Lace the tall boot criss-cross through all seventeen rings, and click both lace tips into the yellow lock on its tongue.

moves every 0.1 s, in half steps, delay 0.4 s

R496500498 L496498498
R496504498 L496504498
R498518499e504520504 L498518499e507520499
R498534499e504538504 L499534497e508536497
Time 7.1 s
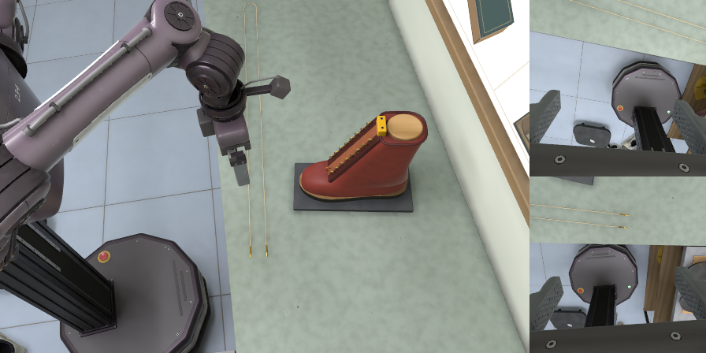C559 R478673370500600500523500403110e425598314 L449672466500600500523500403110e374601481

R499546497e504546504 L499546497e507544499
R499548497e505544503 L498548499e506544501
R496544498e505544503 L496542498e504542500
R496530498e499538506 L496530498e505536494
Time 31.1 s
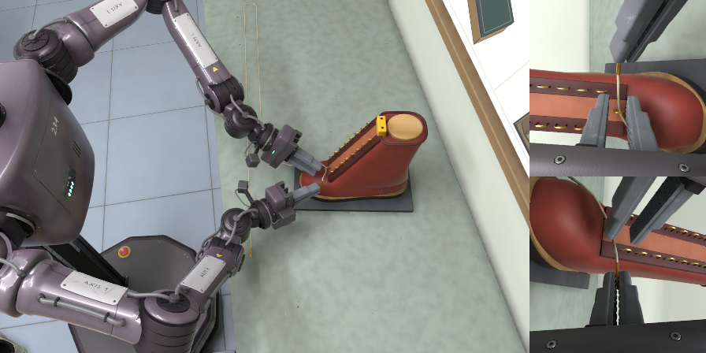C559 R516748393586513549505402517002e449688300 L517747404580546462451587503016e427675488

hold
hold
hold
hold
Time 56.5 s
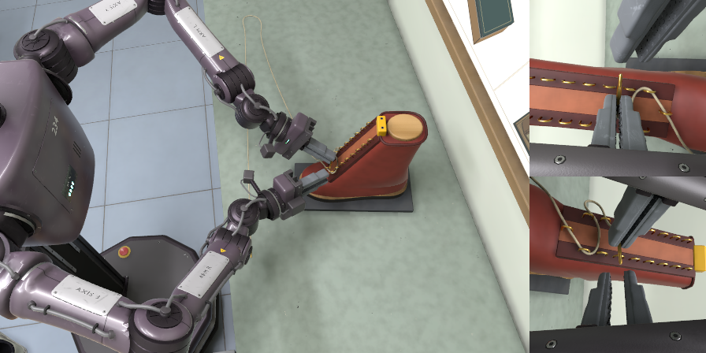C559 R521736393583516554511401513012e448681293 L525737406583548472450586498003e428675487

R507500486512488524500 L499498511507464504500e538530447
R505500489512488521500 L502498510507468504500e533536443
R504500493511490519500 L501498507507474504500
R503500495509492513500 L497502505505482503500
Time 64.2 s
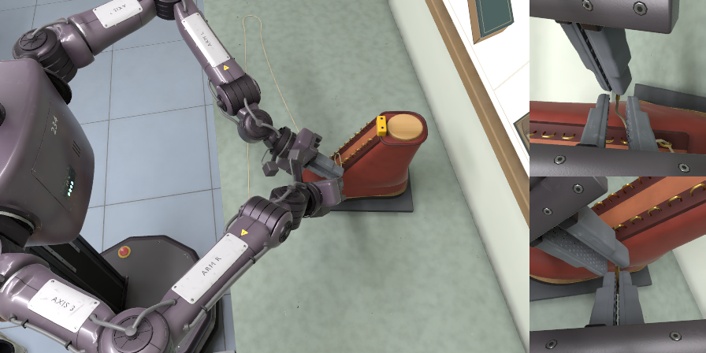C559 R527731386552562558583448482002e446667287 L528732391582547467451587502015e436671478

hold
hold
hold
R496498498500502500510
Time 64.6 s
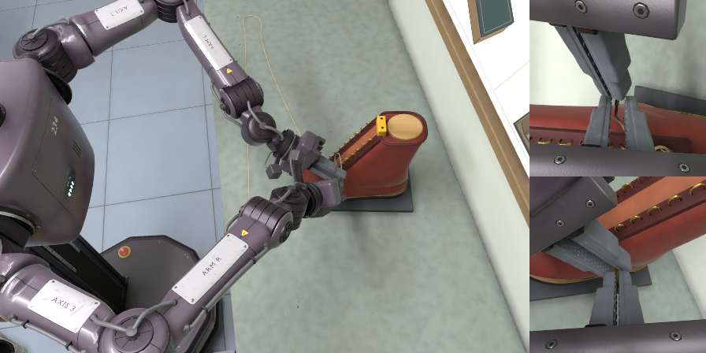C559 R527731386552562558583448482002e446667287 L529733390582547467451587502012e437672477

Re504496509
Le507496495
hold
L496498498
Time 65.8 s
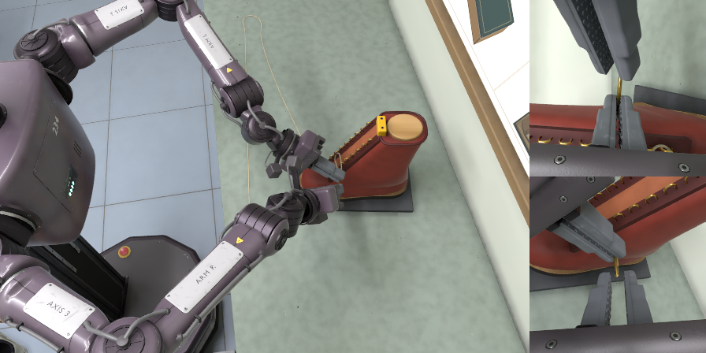C559 R525730380553562558583447481012e444666283 L529732390582547467451587501003e437671477

R494504499502488474500e495514493 L505446480477490502500
R495504497502486474500 L509442487477490502500
R495506497502486474500 L511438492475490501500e502496496
R496504496503488472500 L513436502475488501500e503490499
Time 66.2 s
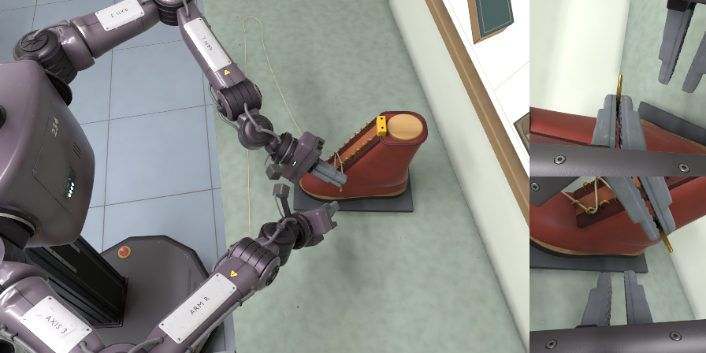C559 R523738375556554563576436487012e440672276 L530725383584542466451586484003e438672475

R495506497502488474500 L514434512478488500500
R495504497500488478500 L514432521478490500500
R496500498500492482500 L514428530475490501500
R496502500501496489500 L505446538484492501500
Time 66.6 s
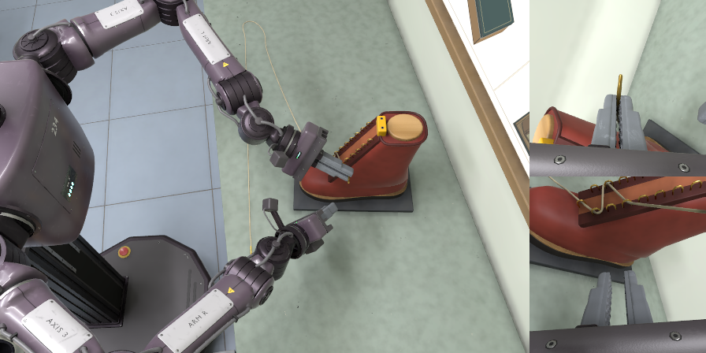C559 R522739375559541569562422494012e438675274 L532712381587537466452580464003e438672474

L490472546498500499500
R497498501501498498500 L478490558508508497500e464490545
L469496571513512496500e448486554
L468500582520510496500
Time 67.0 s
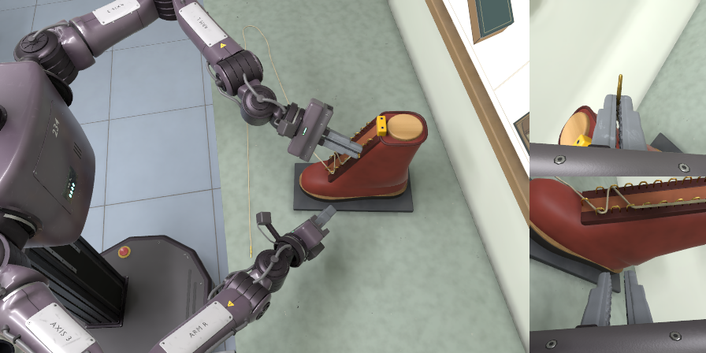C559 R522741374560532574550413498012e437679273 L536697386589531467455572447003e437670477

L470512590527508500500
R498496504 L480522589530504502500
R500494509 L491534580532500503500
R501490516 L498546575534496504500
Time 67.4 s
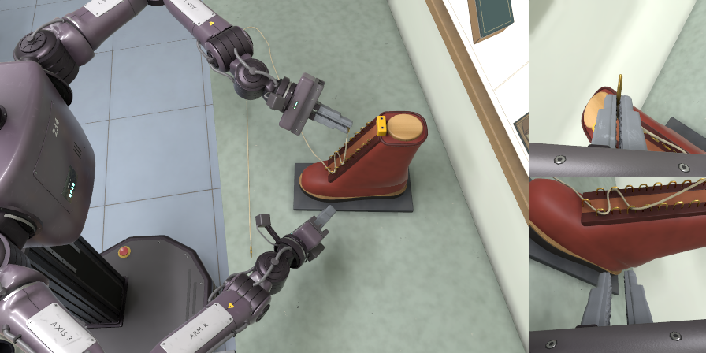C559 R522741374559531575549413498012e437680273 L531695400588532464454577455003e428668487

R501486521 L504558572534494504500e496498504
R500484527 L509568567532494503500
R502480532 L510576561530496502500
R503478539 L513584549527496500500
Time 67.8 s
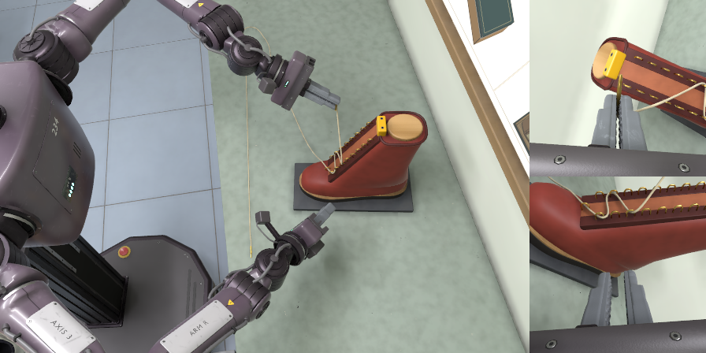C559 R522740376559531575549413498012e437680274 L527701419587541471452584475003e416668496

R503474544e522490531 L517588538521494497500
R503474551e524490537 L529584522516496499500
R506478555e523496539 L546574505509498500500
R509484554e526500547 L543548486505498498500
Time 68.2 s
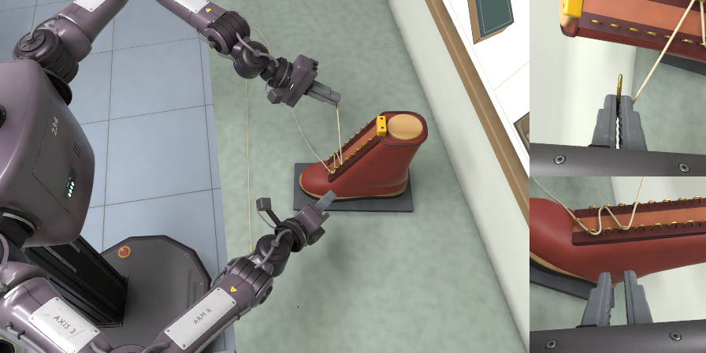C559 R523736383559531575549413498012e440679277 L530718433586548485451587494003e415669497

R513488549 L516512463
R511492546 L486482448
R505498538 L464474446
R506496532 L463472453
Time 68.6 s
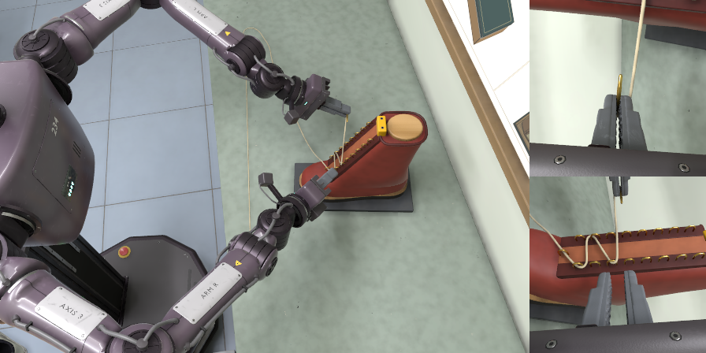C559 R524732394559531574549413498012e444677284 L538736437587549492451587502003e422674492

R508500524 L471480465e510488494
R505500516 L482488478e508492493
R501498507 L492496489
hold
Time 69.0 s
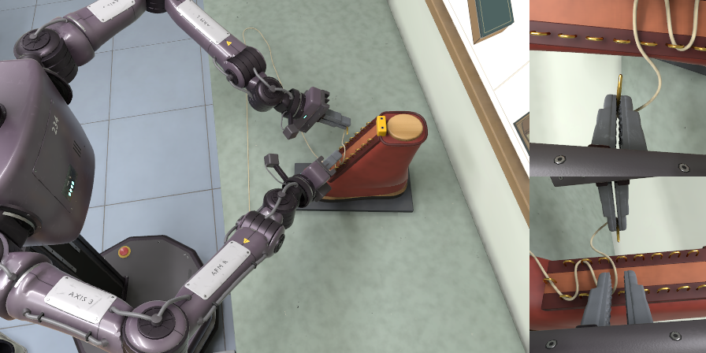C559 R527730404559531575548413498012e448678292 L535733427587548493452588503003e426675489

hold
hold
R499498497
R499498497500500500497 L501498498
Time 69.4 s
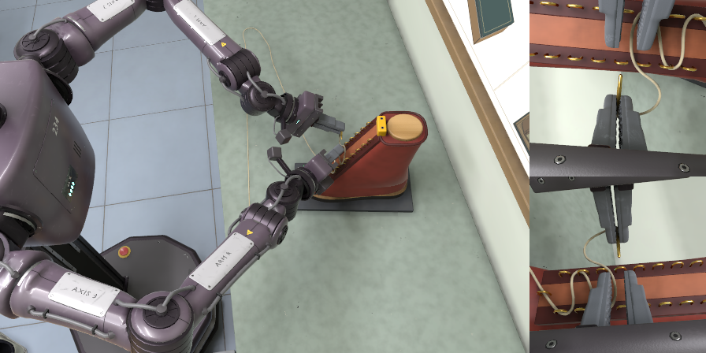C559 R528731408559531574549413498012e450679296 L532731423587548493452588503003e426673489

R498498499 L507502499
R500498500 L512506499499500502500
R502498501 L512506499
R502498501 L509502496
R504498502 L504500491
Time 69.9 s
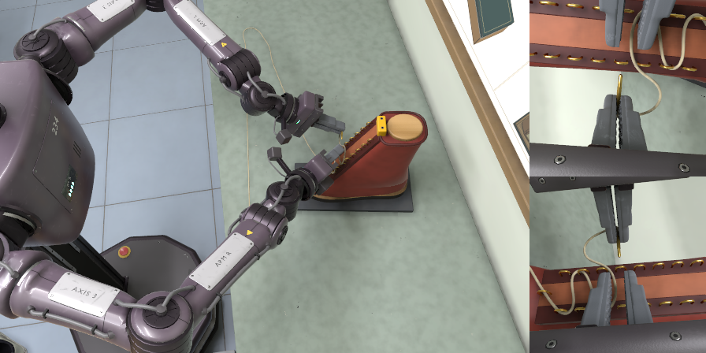C559 R529731408559531574549413498012e450679296 L532731423587548493452588503003e426673489

R505498503 L499498488
R506500505 L496498485
R506502505 L497498483
R505502507 L497498483
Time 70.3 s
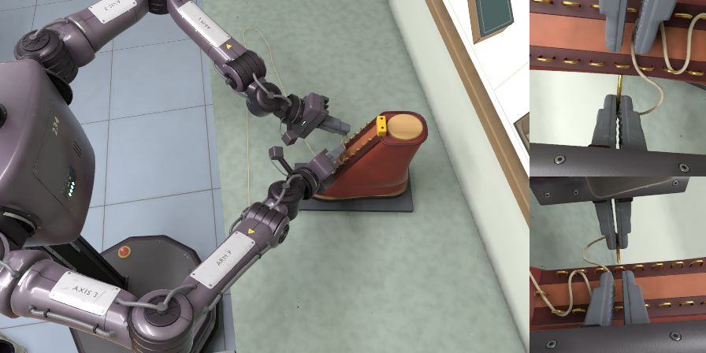C559 R530731408559531574549413498009e450679297 L535733423587549493451587502003e428674487

R506502505 L495498484
R504502504 L495498484
R503502504 L496498485
R501500503 L498498490
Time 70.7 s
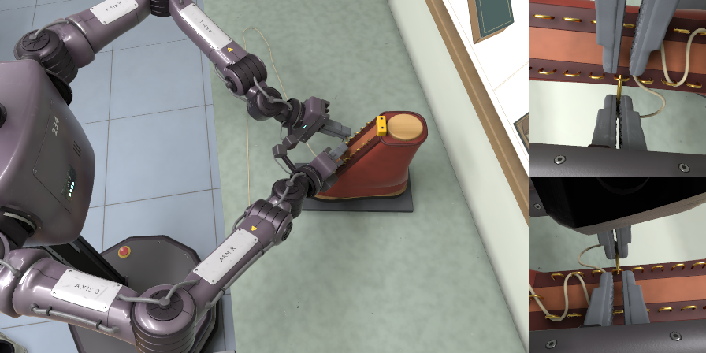C559 R531731409559531574549413498009e450680299 L536733420587549493451587502003e429674485

hold
R498498499
R498498499500500500491
hold
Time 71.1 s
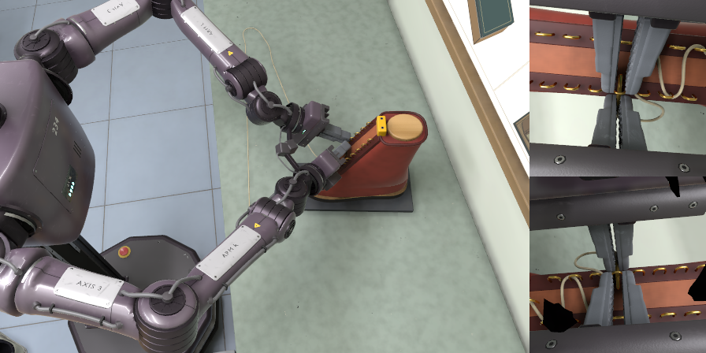C559 R533732411559531574549413498009e451681301 L535733417587549493451587502003e431675484

hold
hold
hold
hold
L496498498501500498510
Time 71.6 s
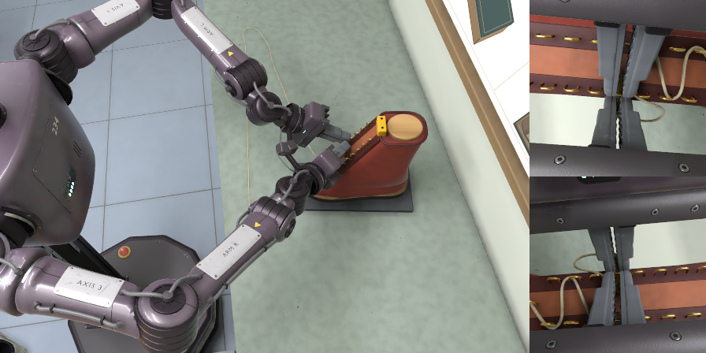C559 R533732411559531575549413498003e451681302 L535733417587549493451587502003e431675484

L496498498501500498506
L496498498500500500500
hold
L498498499
hold
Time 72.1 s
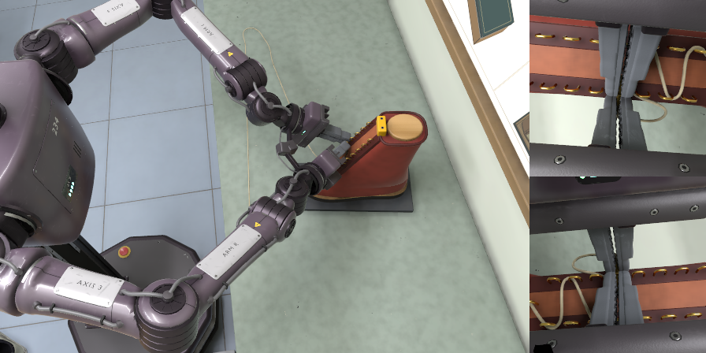C559 R533732411559531575549413498002e451681302 L535733417587548493452587502003e431675484

L496498498
L487492498
R497498496 L478486500
R497498492 L472482502
R498498486498504499500e502494501 L474484503500500500509
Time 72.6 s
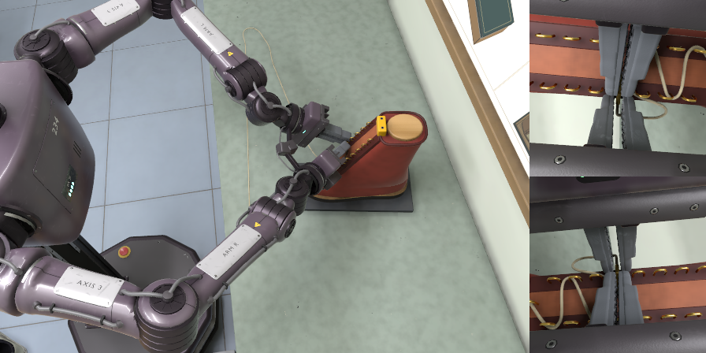C559 R533732411559531574549413498002e451681302 L535733417587549493451587502007e431675484

R496498482493516501500 L485490499
R491496482486526502500
R490494484482530500500 L498498499500502500500
R490492488484530501500 L496498498497504501500
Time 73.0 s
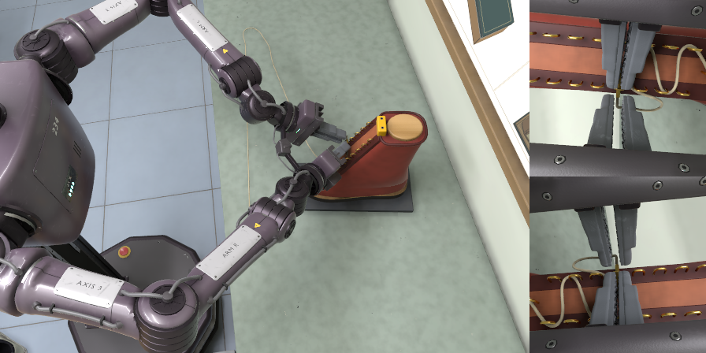C559 R533732411559531574549413498002e451681301 L531731417587549493451587502007e429674486

R489492490486526502500 L496498498497506501500
R490492488490518502500 L496498498496508498500
R492494485496508500500 L496498498496508500500e496494507
R495494484 L496496498496508500500
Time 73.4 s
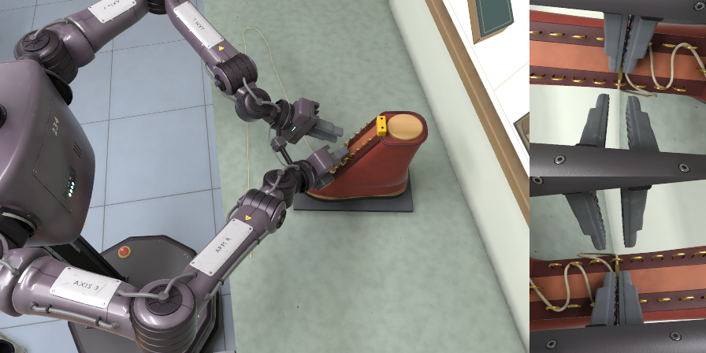C559 R532732407570537560549413498002e451677301 L530729417587549492451587502016e428674487

R494492481e499490488 L497496496494510499500
R491492482499500497500 L496498496493512501500
R493492487495498484500 L496496494493514501500
R495494493489494472500 L496492489491516500500
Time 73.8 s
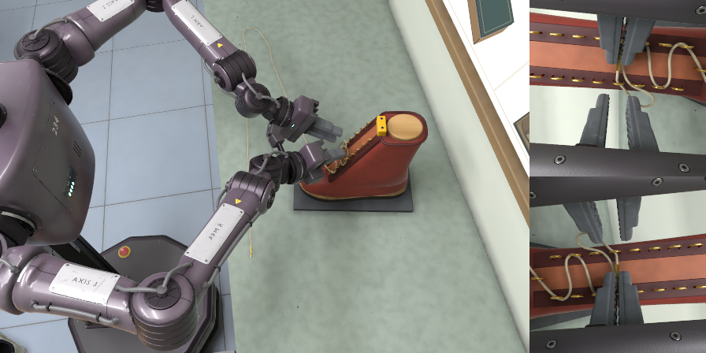C559 R530730405578542547549413497002e452675302 L529730417586549486451587502016e426673489

R496494496487494469500 L496492482491516500500
R494494495488494467500 L496490476493514501500
R494494495488494467500 L499490470493514501500
R495494493488494467500 L499490466494512499500
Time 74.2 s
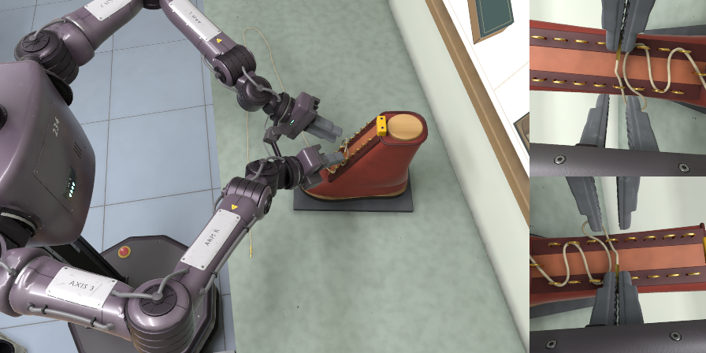C559 R529729402579541547547412498002e451673299 L529729417585548477451587502016e423674491

R496492494488494470500 L499494466496508500500
R496492494492494476500e504514511 L498496472e521498486
R495496497496498487500 L497498483e513496491
L497498492e508498493
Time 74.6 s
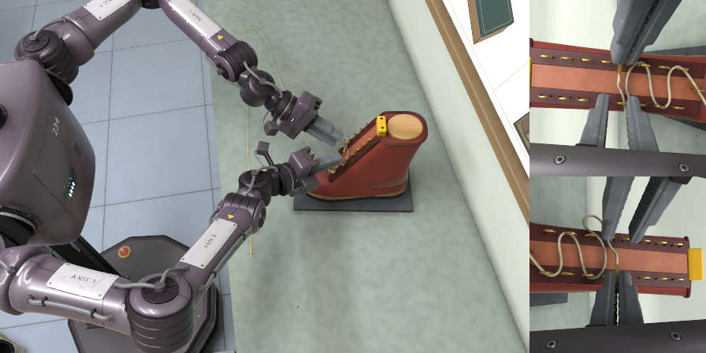C559 R528728401585524548521403511002e451672301 L529727412581546463451587502016e422674492

R496498498501500498500
R498498499
hold
hold
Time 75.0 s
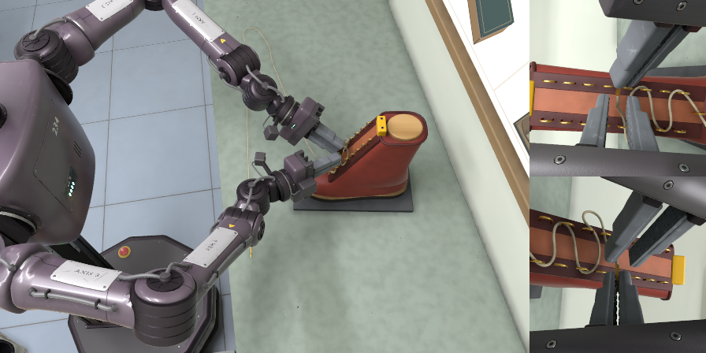C559 R528727400586512549503402518002e452673303 L529727406579546460451587502016e425674490

L505500494501502498496
L510502489
L508504488
L506502492
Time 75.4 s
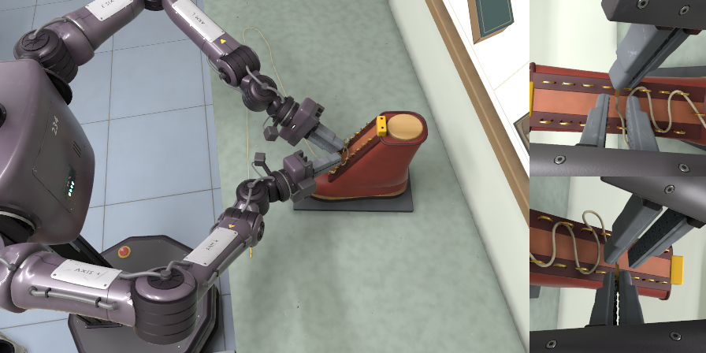C559 R528727400586511549502402518002e452673304 L529727406579546460451587502016e425674490

hold
L499500497
L496500498500500500488
L496498498
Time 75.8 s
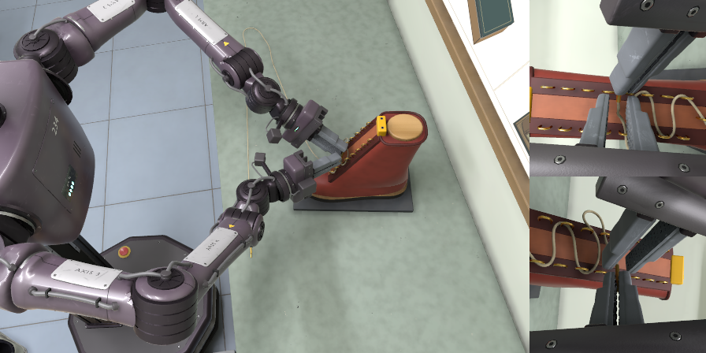C559 R528727400586511549502402518002e452673304 L531727405579545459452587503016e427674488

hold
hold
hold
hold
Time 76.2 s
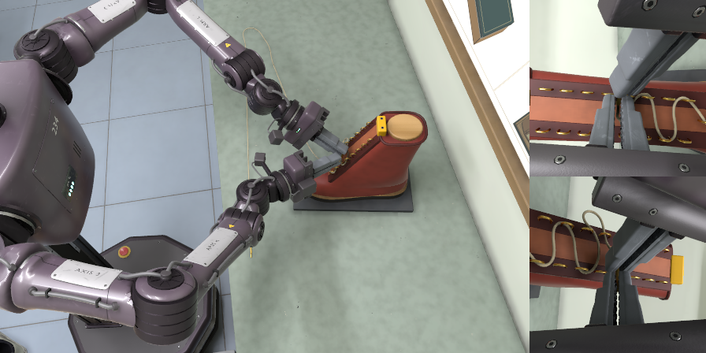C559 R528727400586511549503402518002e452672304 L532728404579545459451587503003e427674488

R498498499500500500510
hold
hold
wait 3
R494496486501498503500e497504483 L497498501500496500500
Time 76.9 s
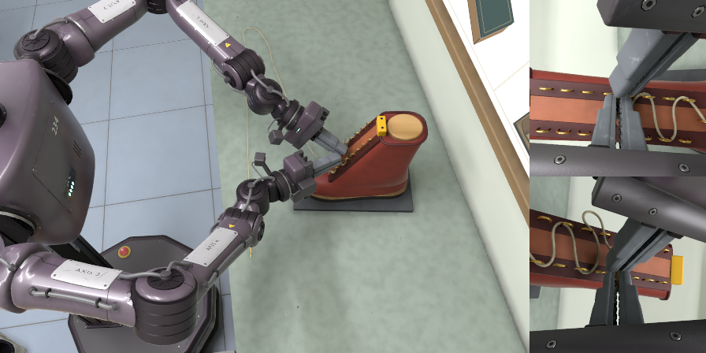C559 R528727400586511549503402518009e452672304 L532728404579545459451587503003e427674488

R486494466502496505500e489508454 L496498504502490501500
R486492457506494510500e484508443 L495496506505480503500
R494496463512492517500 L494492508507472504500
R501498476515488523500 L492492512507468504500
R504500484514486525500 L493494514508466502500
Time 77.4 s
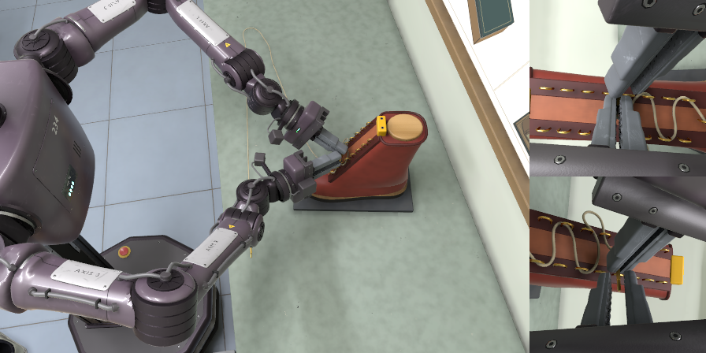C559 R528727399586512550503402518012e452672302 L532728405580545460451587502003e427674488

R505500485514488525500 L495496513510464503500
R506500487514488525500 L498496513509464504500
R506500487514488525500 L500498513507464504500e539508448
R506500487514488525500 L501500512507464504500
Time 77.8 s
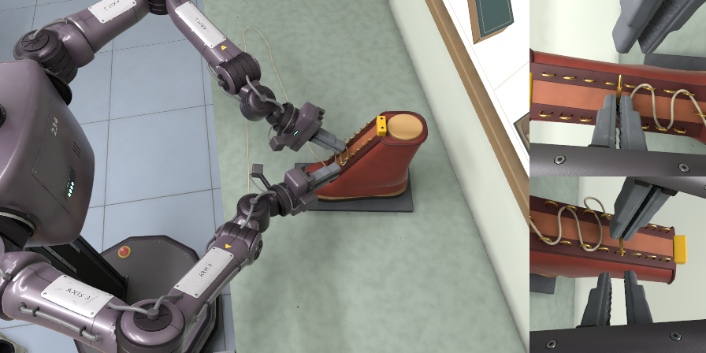C559 R527727392581518556515402511012e448673291 L530727407584549478449586496003e429674486

R505500489511488523500 L502496510507468504500
R504500491511490519500 L501498507507474504500
R503498495509492513500 L500500504505482503500
R499500497504494509500
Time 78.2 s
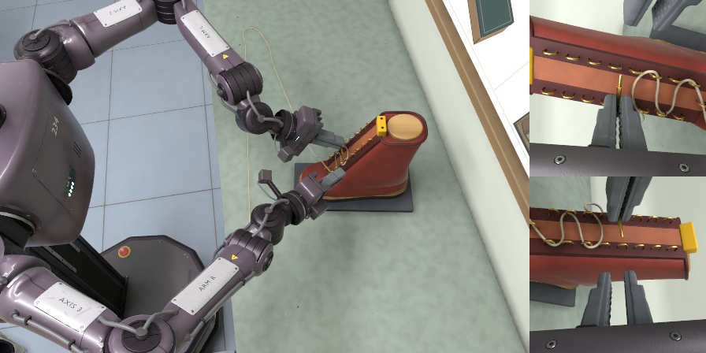C559 R528727389570526566533406502012e445672285 L530727410586551504449585488003e436675477

R499498497 L496498503
hold
R497498501500500500500
hold
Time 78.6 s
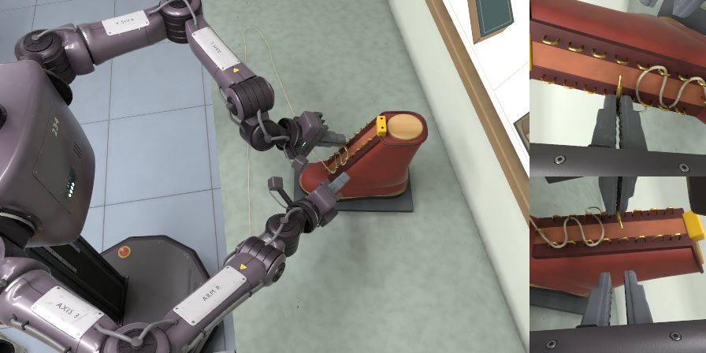C559 R530728387561530573547412498012e444672283 L531727411582553523450585482003e443679467

hold
hold
R498498504500500500497 L505502498
R497496505 L513506497501500498500
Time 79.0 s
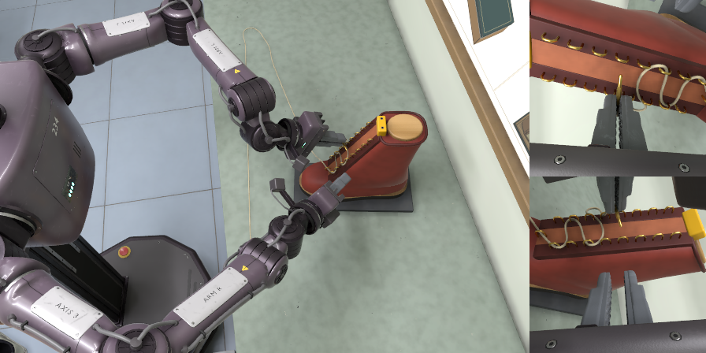C559 R530728387559531574549413498012e444672283 L531727412582553523450585482003e443680466

R499496506 L513506493
R501496512e509498513 L509502491
R501496516e511498519 L505500489496504498500
R500496518e511500519 L504498488495510497500
R501494521 L504498488496518498500
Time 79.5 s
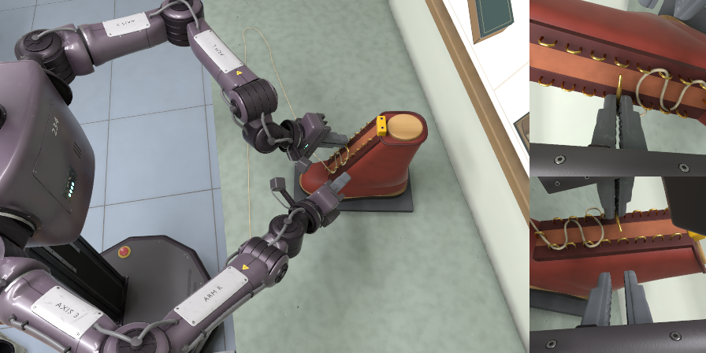C559 R530727387559531574549413497012e444672283 L532727411582553523451585482003e443680465

R503492526 L504496488499524497500
R504496527 L504496488503528495500
R504498527 L504496488504530496500
R506500523 L503496490506530496500
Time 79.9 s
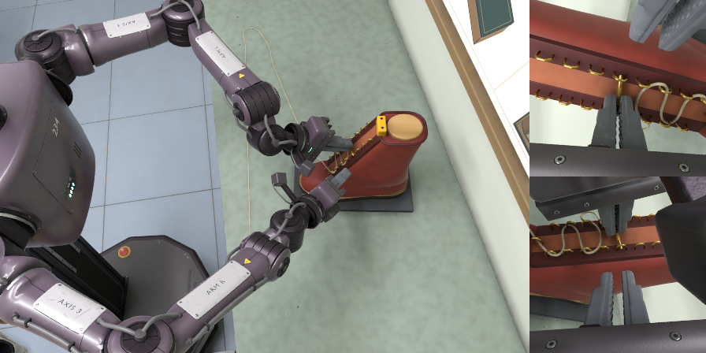C559 R531727390559531574549413497009e446671286 L535728409583552520451585482003e443679466

R508500520 L502496492505528498500
R506500514 L498498495503518499500
R506500510
R506502505
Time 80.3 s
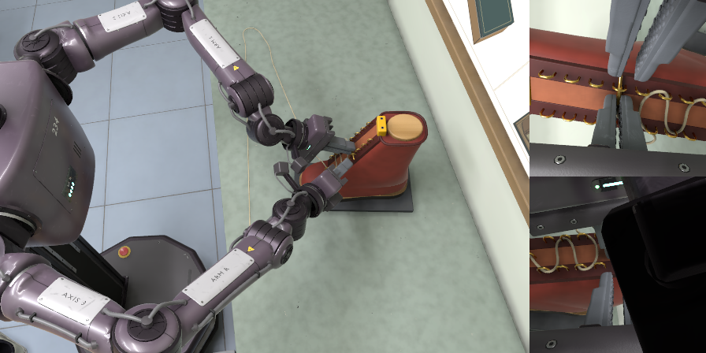C559 R532726395559531574549413497009e448672290 L536728407587550506451587492003e440673472

R503502504
R499500502
L498498499
R498498499500500500491
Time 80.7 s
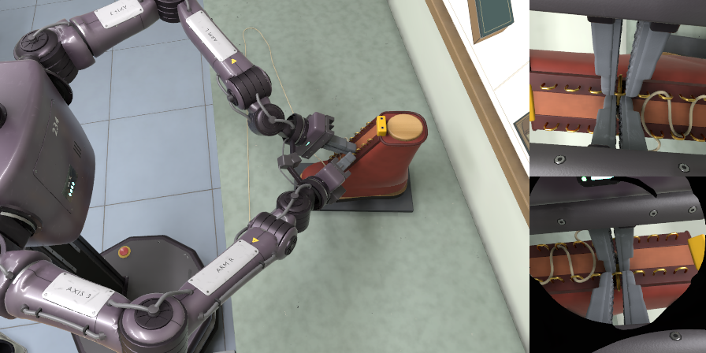C559 R534727400559531574549413498009e449673294 L537728405587549493451587503003e437671476

hold
hold
hold
hold
hold
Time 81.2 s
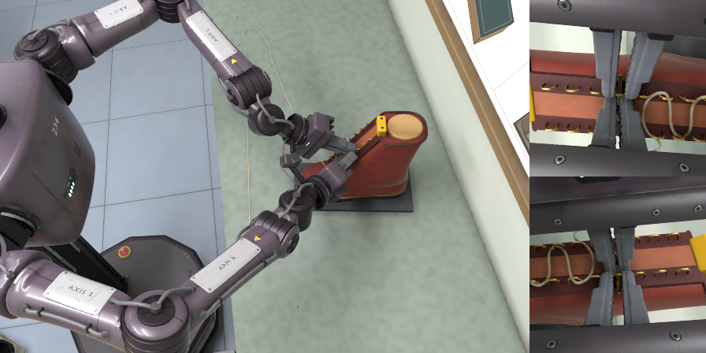C559 R535727401559531574549413498009e450674295 L537728405587549493451587503003e438671476

hold
hold
L498498499500500500510
L498498499500500500506
